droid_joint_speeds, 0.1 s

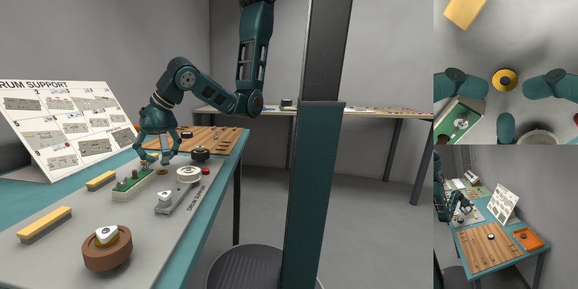R joints -63 0 117 -28 -87 -139, 276 273 30, 0 0 -100, -96 -28 0, 36, tips 0 -27 136, 22 13 136, -23 13 136. Torso joints 743. Base. Camera -49 719 234, 33 -90 -28, -94 -34 -1

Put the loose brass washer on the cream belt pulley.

[0.01, -0.07, -0.25, -0.01, 0.28, 0.14, 0.75, 0.000, 0.000, 0.000, 0.000, 0.000, 0.000, 0.000, 0.000, 0.000, 0.000, 0.000, 0.000, 0.00]
